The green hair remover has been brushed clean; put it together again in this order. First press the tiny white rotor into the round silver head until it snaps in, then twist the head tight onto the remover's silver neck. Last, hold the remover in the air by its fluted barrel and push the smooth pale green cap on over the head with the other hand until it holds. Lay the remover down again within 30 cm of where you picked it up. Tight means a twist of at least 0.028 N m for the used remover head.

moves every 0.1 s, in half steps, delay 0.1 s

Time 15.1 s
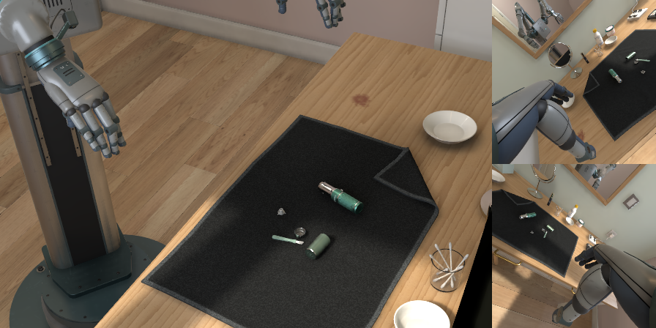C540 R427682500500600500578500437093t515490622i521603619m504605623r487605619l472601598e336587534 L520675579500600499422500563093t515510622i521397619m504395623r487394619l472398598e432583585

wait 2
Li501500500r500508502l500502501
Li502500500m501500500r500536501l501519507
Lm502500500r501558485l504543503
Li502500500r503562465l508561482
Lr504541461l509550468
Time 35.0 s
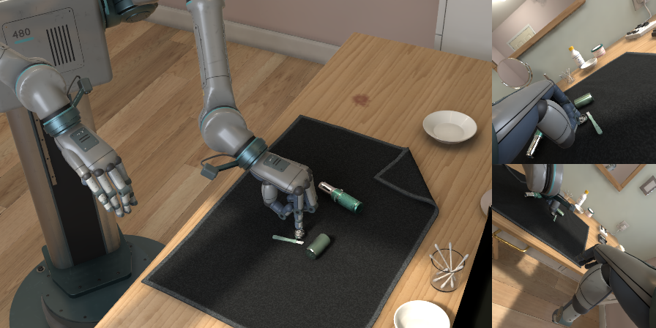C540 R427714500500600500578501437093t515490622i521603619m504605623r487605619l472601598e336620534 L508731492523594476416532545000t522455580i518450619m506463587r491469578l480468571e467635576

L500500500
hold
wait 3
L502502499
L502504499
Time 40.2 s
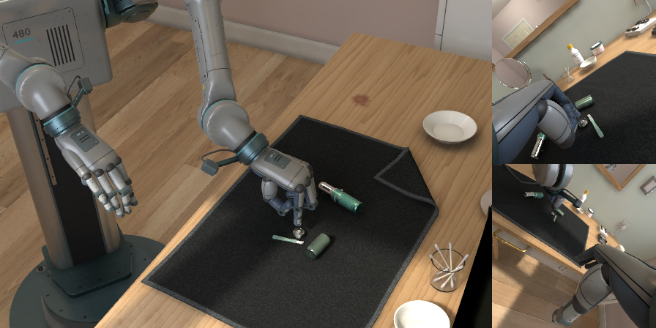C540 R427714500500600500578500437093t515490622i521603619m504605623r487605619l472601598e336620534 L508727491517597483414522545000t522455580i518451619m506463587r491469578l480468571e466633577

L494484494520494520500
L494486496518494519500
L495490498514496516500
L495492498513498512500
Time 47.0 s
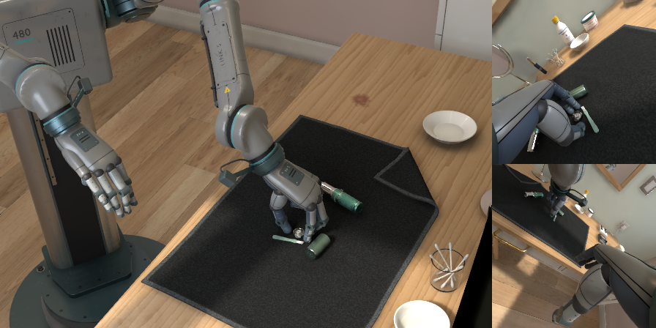C540 R427714500500600500578501437093t515490622i521603619m504605623r487605619l472601598e336620534 L509734491500600500410500543026t515473622i523432623m506432623r491468578l482468570e472641575

Lt500496500i500506500m500505500
hold
hold
Lt500499500m500501500
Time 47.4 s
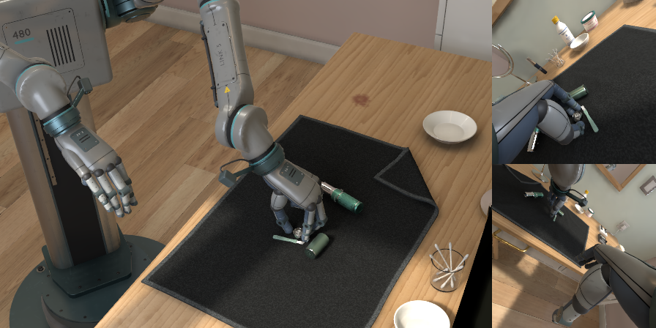C540 R427714500500600500578501437093t515490622i521603619m504605623r487605619l472601598e336620534 L509734491500600500410500543018t515470622i524437623m506436623r491468578l482468570e472641575

Lt501495499i500504500m500503499r500501498l501500498
Lt501494499r500501496l501501496
Lm500503499
Lr500501496l501501496
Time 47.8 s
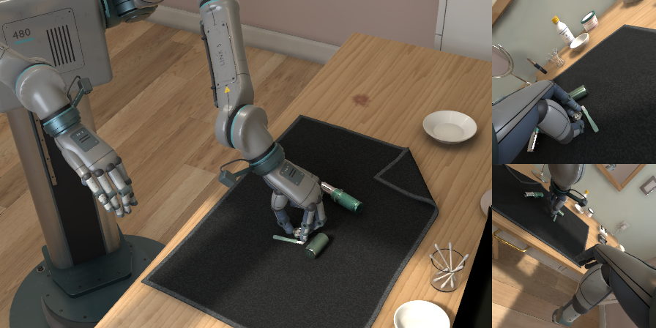C540 R427714500500600500578501437093t515490622i521603619m504605623r487605619l472601598e336620534 L509734491500600500410500543015t515468622i524438623m506438622r491469575l482468567e472641575

Lm500502500r500501496l501500496
Lt500496499r500501496
Lr500501496l501500499
L498498501i499503499m500502499r500500498
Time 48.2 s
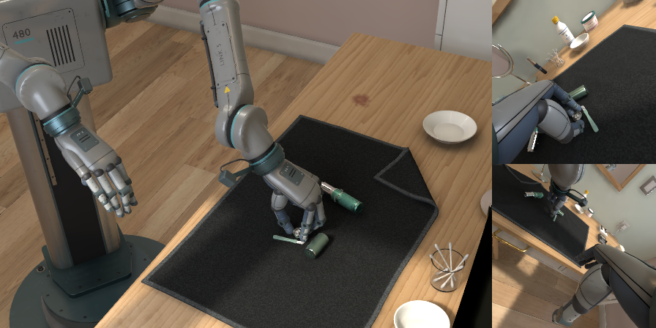C540 R427714500500600500578501437093t515490622i521603619m504605623r487605619l472601598e336620534 L509734491500600500410500543015t515468622i524439623m506438623r492470571l482469563e472641575

L491490505
L483484512502498499500
L465486521
L448494527500500500500
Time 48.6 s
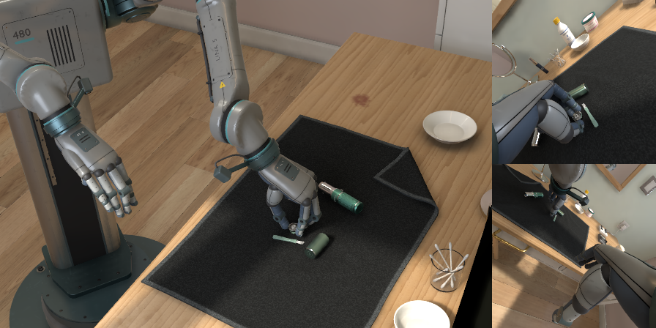C540 R427714500500600500578501437093t515490622i521603619m504605623r487605619l472601598e336620534 L504731494500600500409500542015t515468622i523439622m506439622r492470571l482469563e470637577

L437498525
L434500518e472474504
L434500505e471482498
L434502499e469486490
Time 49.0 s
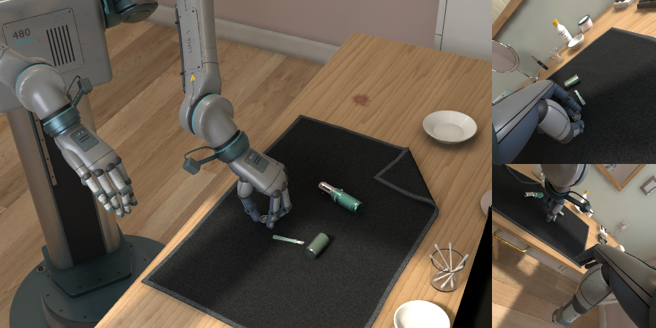C540 R427714500500600500578501437093t515490622i521603619m504605623r487605619l472601598e336620534 L490731498500600500409500543015t515468622i523439622m506439622r492470571l482469563e463630577

L439502497e471490489
L447502496
L467508497
L484514497
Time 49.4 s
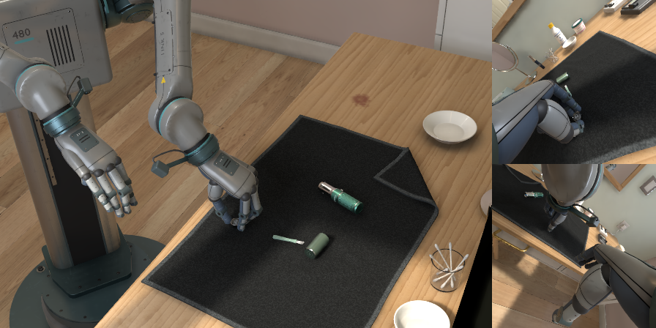C540 R427714500500600500578501437093t515490622i521603619m504605623r487605619l472601598e336620534 L480732497501600500409500542015t515468622i523439622m506439622r492470571l482469563e457629575

L493512498
hold
hold
hold
L502500499498502501500l501500501
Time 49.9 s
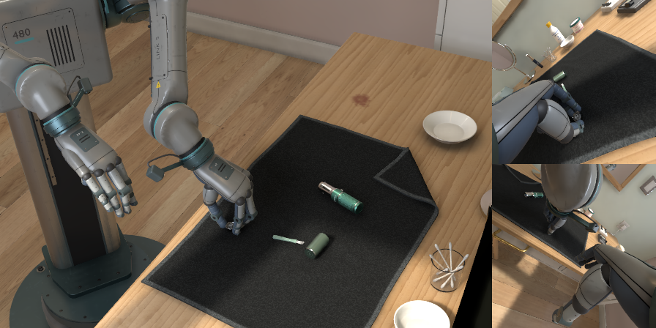C540 R427714500500600500578500437093t515490622i521603619m504605623r487605619l472601598e336620534 L479734497500600501409500542015t515468622i523439622m506439622r492470571l482469563e456629574

Lt500500499i500499500m500498500r500500503l500500504
Lt500504500i500494501m500494501r500499503l500499506
L500498500t500505500i500493500m500493500r500499503l500499506
L500480500i500494500m500495500r500499503l500499505
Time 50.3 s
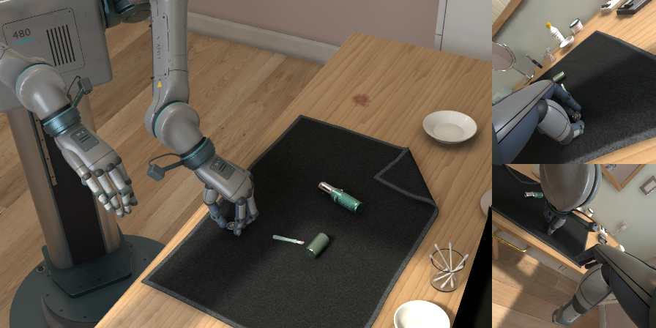C540 R427714500500600500578500437093t515490622i521603619m504605623r487605619l472601598e336620534 L479734497500600500410500543022t515471622i523434623m506434623r492469575l482469568e457629574

L503462501500498500500i500497500r499499503l500499502
L517460507500486500500i500499500l500499502
L533472514500474500500t500505500i500496500m500495500e506496511
L543484514500466500500i500496500
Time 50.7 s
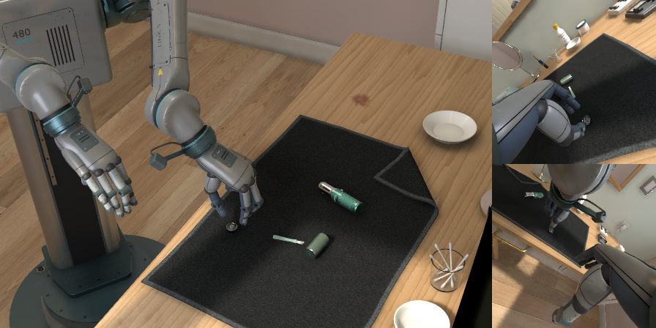C540 R427714501500600500578500437093t515490622i521603619m504605623r487605619l472601598e336620534 L481727498500600500407500537027t515473622i524431623m506431623r491468578l482468570e456627577

L550492516500464500500
L550494516500462500500
L549494516500462500500
L549496516500462500500
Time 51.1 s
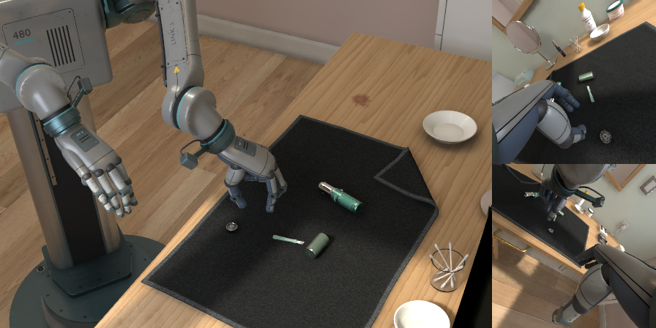C540 R427714500500600500578500437093t515490622i521603619m504605623r487605619l472601598e336620534 L493725502500600499400500506036t515478622i524427623m506427623r491468578l481468570e457628576

L549496516500462500500e510516488
L550494516502462499500e513518489
L551496518502462499500e512520485
L549496516500464500500e510520486
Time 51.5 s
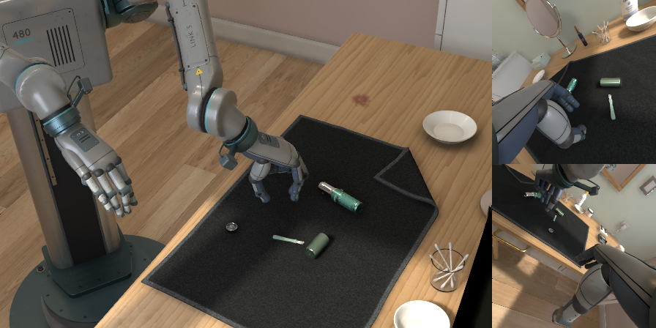C540 R427714500500600500578500437093t515490622i521603619m504605623r487605619l472601598e336620534 L504724506500600500403499477036t515478622i524427623m506427623r491468578l481468570e459632573

L549494516500462500500e512522485
L549494518499462498500e514526484
L549496516499464498500
L546496515500466500500
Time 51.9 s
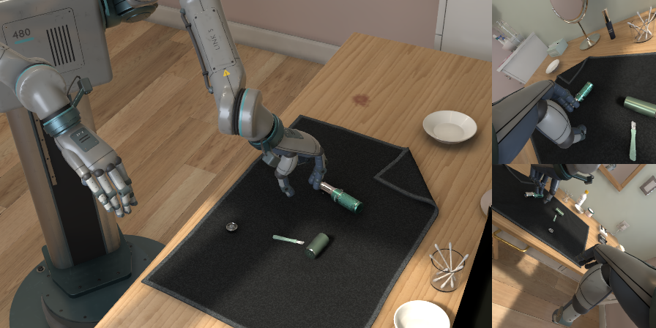C540 R427714500500600500578501437093t515490622i521603619m504605623r487605619l472601598e336620534 L515723509500600499413499451036t515478622i524427623m506427623r491468578l481468570e462638570

L542496515500468500500
L536502512502472499500
L529508511502478499500
L517520507500486500500
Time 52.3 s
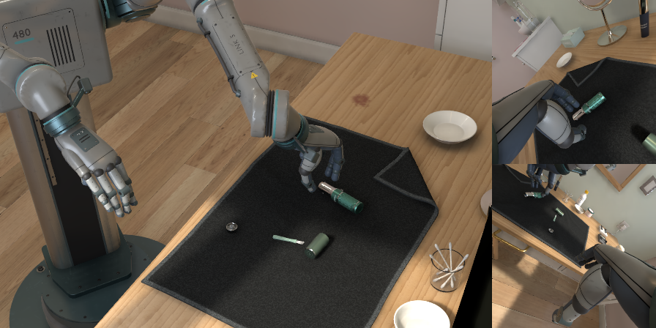C540 R427714500500600500578500437093t515490622i521603619m504605623r487605619l472601598e336620534 L523723512500600500425500434036t515478622i524427623m506427623r491468578l481468570e465644567

L507526502
L503518501
L500506500
hold
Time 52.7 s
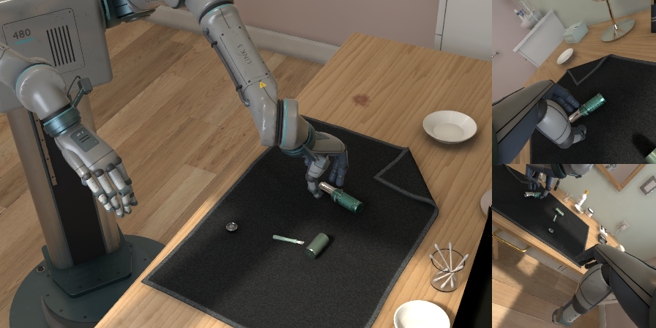C540 R427714500500600500578500437093t515490622i521603619m504605623r487605619l472601598e336620534 L524727512500600500427499432036t515478622i524427623m506427623r491468578l481468570e466647566

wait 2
Ri501500500r500493502l500499501
Ri502500500m501500500r500469502l501484506
Rm502500500r502439485l505455503
Ri502500500m502500500r503436461l508439485
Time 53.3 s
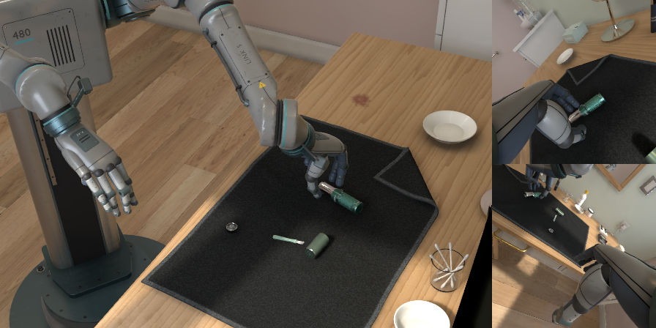C540 R427714500500600500578501437093t515490622i523603619m505605623r489575622l473585605e336620534 L524727512500600500427499432036t515478622i524427623m506427623r491468578l481468570e466647566

Rr502456457l508450470
Rr501483470l505473472
Rl503491483
Rr501499496l502497492
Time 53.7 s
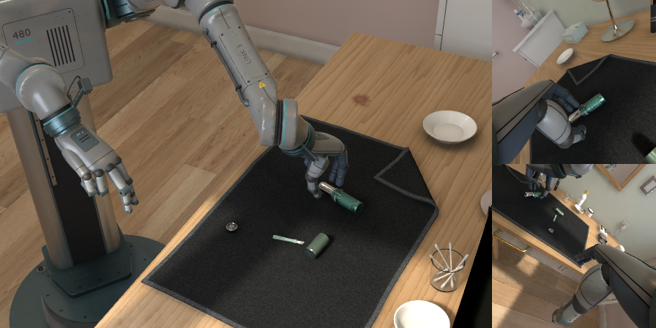C540 R427714500500600500578501437093t515490622i524603619m506605623r491531579l480534576e336620534 L524727512500600500427499432036t515478622i524427623m506427623r491468578l481468570e466647566

Rr501500499l502498494 L502508506
Rl502499497 L504520518
Rl502500498 L506528523
L507528519
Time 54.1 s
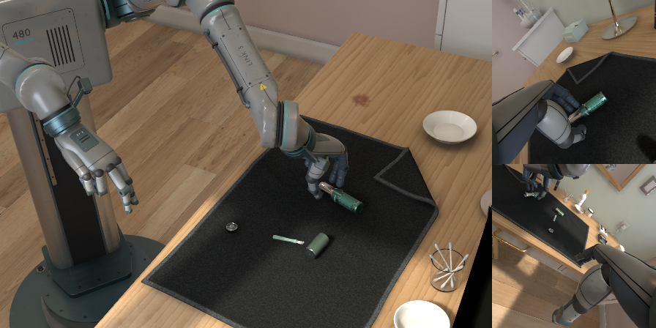C540 R427714500500600500578500437093t515490622i524603619m506605623r492531578l481532571e336620534 L524730515500600500427499432036t515478622i524427623m506427623r491468578l481468570e466646567

L504520511e508502504
L502510506501500497500e506502504
hold
L498500501500500500500
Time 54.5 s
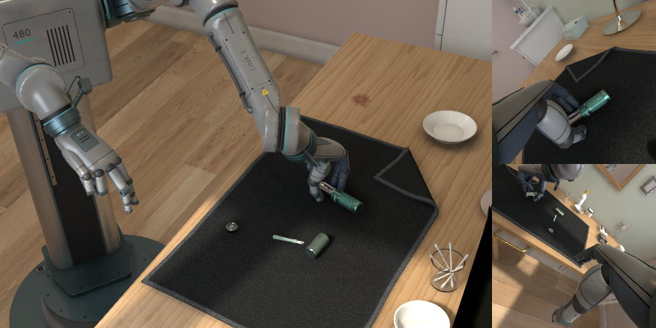C540 R427714500500600500578501437093t515490622i524603619m506605623r492531578l482533570e336620534 L525733517501600500427500432036t515478622i524427623m506427623r491468578l481468570e467647567

hold
L500500500t500496500i500501500m500501500
L500502500t501487497i499506499m500506498r500501497l501500498
L500504500501500502500t501494499i500502500m500503500r500501500l501500500
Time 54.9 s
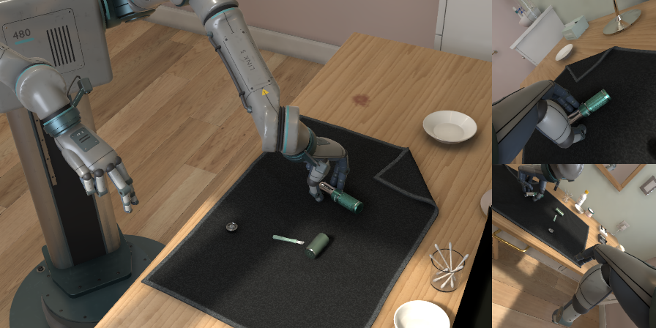C540 R427714500500600500578501437093t515490622i524603619m506605623r492531578l482533570e336620534 L525733517500600500427500432031t515474621i523429623m506428622r491468578l481468570e468647567

L501504502t501486496i499507499m500508498r500501497l501500498
L501504502t499506502i501499501m500499501r500500501l500500502
L500504500t499507502
L500504500t499510503
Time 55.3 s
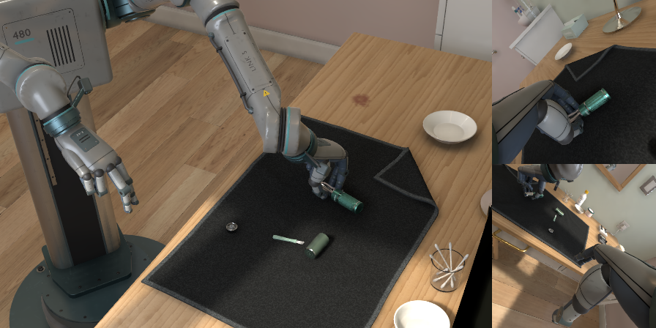C540 R427714500500600500578500437093t515490622i524603619m506605623r492531578l482533570e336620534 L525734517499600500427500432025t515471621i524431623m506431622r491469578l481468570e468647567

L500504500t500505501
Lt500502500
hold
L500500500
hold
Lt501501500
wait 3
L499500503t500500501m500500501
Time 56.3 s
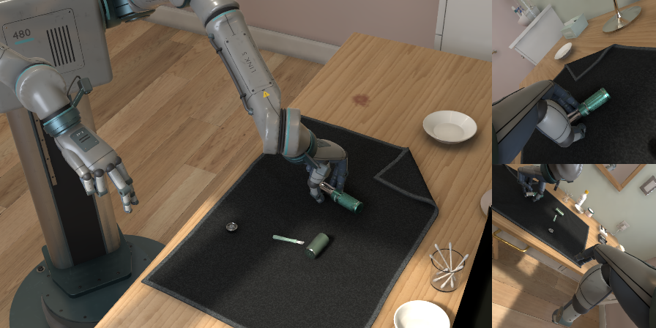C540 R427714500500600500578501437093t515490622i524603619m506605623r492531578l482533570e336620534 L525734517499600500427500432030t515475622i524430623m506430623r491469578l481468570e468647567

L499500504t500496500i500508499m500504500
L499500504
Lt500495500m500506500
Lt499495500i500504500m500505500
